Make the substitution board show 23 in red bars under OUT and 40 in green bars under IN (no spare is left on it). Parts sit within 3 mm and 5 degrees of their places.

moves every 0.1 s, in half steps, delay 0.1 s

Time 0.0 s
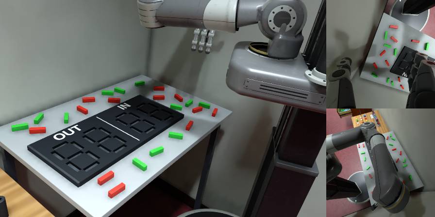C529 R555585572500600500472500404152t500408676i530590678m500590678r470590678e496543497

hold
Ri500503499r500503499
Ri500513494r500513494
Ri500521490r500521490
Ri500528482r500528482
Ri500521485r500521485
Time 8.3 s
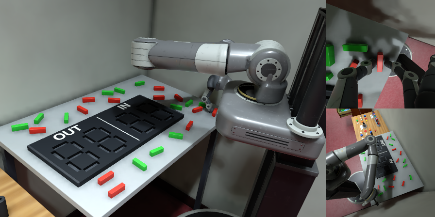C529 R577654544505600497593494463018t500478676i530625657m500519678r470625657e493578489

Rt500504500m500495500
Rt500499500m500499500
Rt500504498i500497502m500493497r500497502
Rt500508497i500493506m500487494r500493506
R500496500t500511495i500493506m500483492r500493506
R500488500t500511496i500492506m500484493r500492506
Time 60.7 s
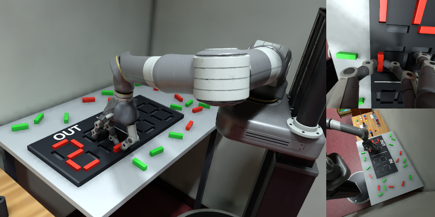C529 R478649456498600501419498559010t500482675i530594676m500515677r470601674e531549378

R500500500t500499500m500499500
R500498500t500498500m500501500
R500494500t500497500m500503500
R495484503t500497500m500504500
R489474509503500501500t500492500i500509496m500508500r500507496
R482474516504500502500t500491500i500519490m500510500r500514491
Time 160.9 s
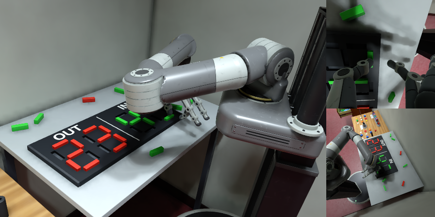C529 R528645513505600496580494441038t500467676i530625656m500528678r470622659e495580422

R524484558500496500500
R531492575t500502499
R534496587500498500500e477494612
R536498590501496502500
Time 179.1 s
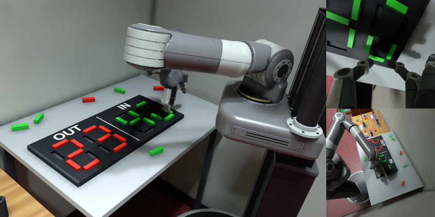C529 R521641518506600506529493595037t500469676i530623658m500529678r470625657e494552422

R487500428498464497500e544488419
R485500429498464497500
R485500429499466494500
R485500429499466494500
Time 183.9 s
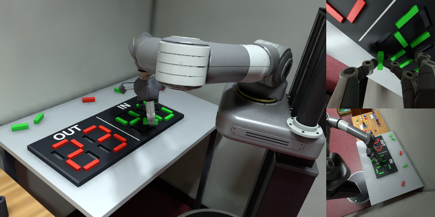C529 R502641491517598505491497600010t500481675i530598676m500515677r470598675e514549392

R485500563501534502500
R483500564501536502500
R485500563500536500500
R485500563500534500500
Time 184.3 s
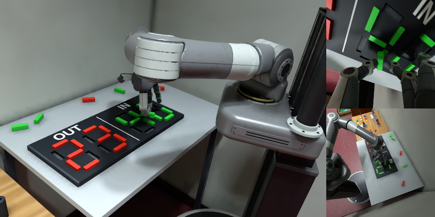C529 R498641505518598500518497598010t500481675i530597676m500515677r470598675e502553407

R485502563499534503500
R485504563499536503500e467520576
R484512559500534500500
R487518552500530500500
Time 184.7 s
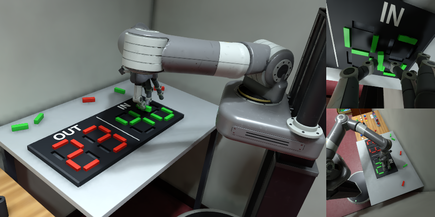C529 R495642518517598494544498590010t500481675i530597676m500515677r470598676e493556424

R490518541501522502500
R494516529501516502500
R496510516501510502500
R496506509501504502500
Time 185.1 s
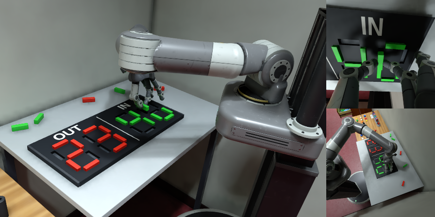C529 R493645527516598491558498581010t500481675i530597676m500515677r470598676e489560435

hold
R500502500
hold
hold
hold
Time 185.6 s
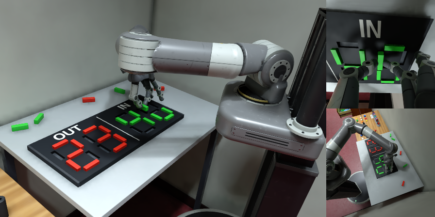C529 R492646527515598491559498581010t500481675i530597676m500515677r470598676e489561436

R501504497
R501510495
R501512497
R500510500
R500508500
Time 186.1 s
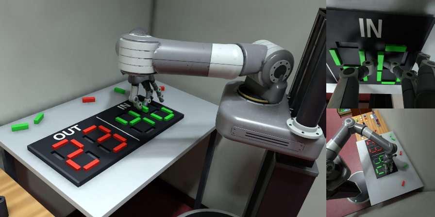C529 R493648527515598491559498581010t500481675i530597676m500515677r470598676e489562436

R500508500
R500508500
R500506500
R500504500
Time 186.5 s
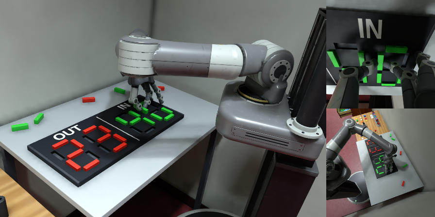C529 R493650527515598491559498581010t500482675i530597676m500515677r470598676e489563436

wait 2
R500502500t500506498m500491497
R500500500t500499500m500499500
R500498500t500498500m500501500
R501494502t500497500m500502500
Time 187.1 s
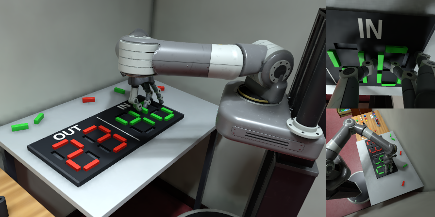C529 R493649527515599491559498581012t500481676i530597676m500516678r470598676e489563436

R503484505505502504500t500496500m500503500e502502492
R509474511510502508500t500492500i500508496m500509500r500508496
R517474516512500509500t500490500i500516491m500511500r500516491
R519480524513500511500t500492500i500520487r500516490
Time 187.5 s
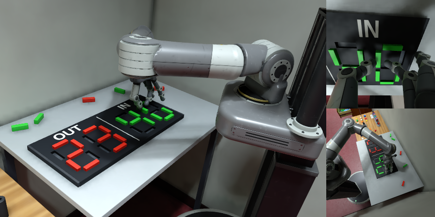C529 R494646528511599496559497580023t500475676i530601674m500521678r470601674e490563434

R520492525512500509500i500516488r500512492
R517502520511500507500i500510492r500506495
R508510509508500505500i500508493m500501500r500507495
R502516499i500508493
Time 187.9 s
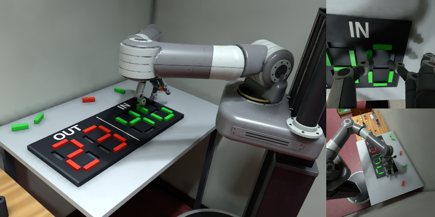C529 R498644533505600505560494580036t500469676i530616665m500528678r470614666e490564432

R500520496i500509492
R498518497i500509492r500505496
R499514498r500505496
Rt500498501i500505496r500505496
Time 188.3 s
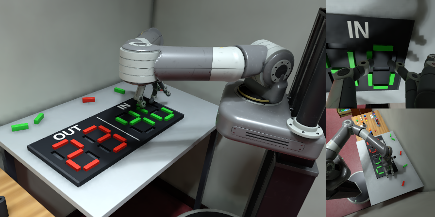C529 R497647533504600505560494580035t500471675i530622659m500529678r470618663e490566431

Rr500505495
Rt500497502i500501499r500505496
R500506500t500496502
R500496500r500503497
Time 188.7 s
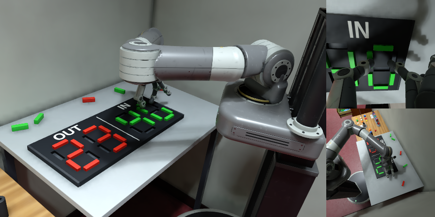C529 R497647533504600505560494580034t500471675i530625656m500529678r470621661e490566432

R498482504r500504496e501500497
R489472516504496502500e498494504
R475472532506494506500t500501500
R459484551506492510500t500501499
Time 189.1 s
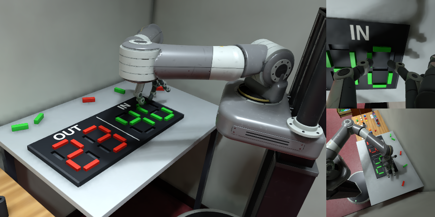C529 R495643535502600507558493581038t500467677i530625657m500529678r470621660e490565432

R446492568508488514500
R442498578509486515500
R439500580510486517500e489512558
R435500582510486520500
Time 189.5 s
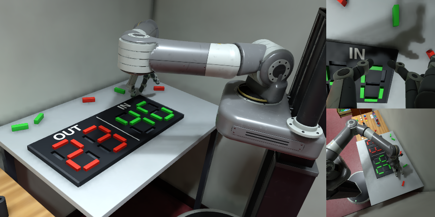C529 R483641550492599512551494586037t500469676i530625657m500529678r470621660e488564442

R435502582510486520500
R440510579509488518500
R448518569508490516500e500530558
R458522554507490515500
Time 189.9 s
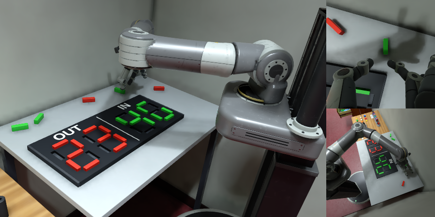C529 R469643568478596516543495590037t500469676i530625657m500529678r470621660e487566457

R471524537506492510500
R483516522504498507500
R491508512503500505500
R496504505
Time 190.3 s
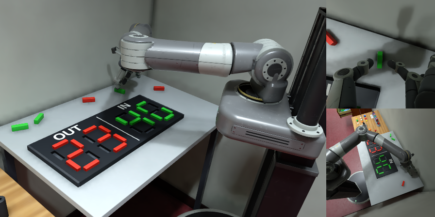C529 R464647575472594517540495592037t500469676i530625657m500529678r470621660e487570465

hold
hold
hold
R498512501t500505500m500495500r500504496
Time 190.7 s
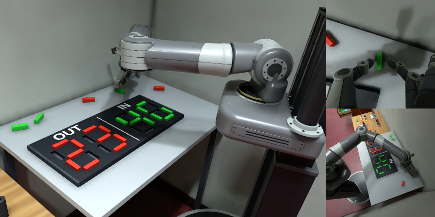C529 R463647575471594518540495592037t500469676i530625657m500529678r470621660e487571465

R494524501500498500500
R497526502m500495500
R500520500t500505500m500495500r500504496
R502514499t500504500m500495500
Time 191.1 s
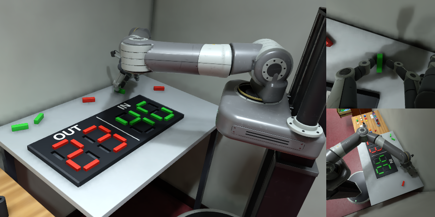C529 R463652576471594518539495592028t500473676i530625657m500524678r470620661e487573466

R499510498t500504500m500495500
Rt500504500m500495500e500508500
Rt500504500m500495500
Rt500504500m500495500
